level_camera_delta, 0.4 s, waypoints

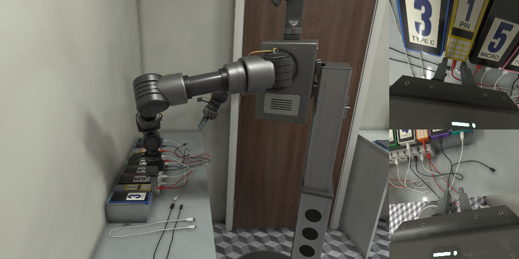R 33 518 1466, -50 86 -6, -12 0 99, 22. L -167 607 980, 0 100 0, -2 0 100, 31. Base. Camera 1502, 0 34 94, 100 0 0

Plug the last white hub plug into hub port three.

R500500500 L519465499500524500500 B500500500
